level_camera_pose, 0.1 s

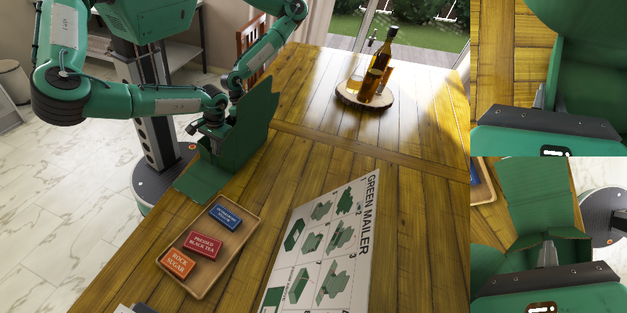R -60 618 650, 0 100 0, -81 0 59, 0. L 69 664 829, 36 89 -26, -57 -1 -82, 13. Base. Camera 688, 1 70 71, 100 -1 0
R485655413500600500419500559000 L517666457536589474443499418013 B500500500

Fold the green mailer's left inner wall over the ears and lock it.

R485655412500600500419500559000 L518670457538588473443499418024
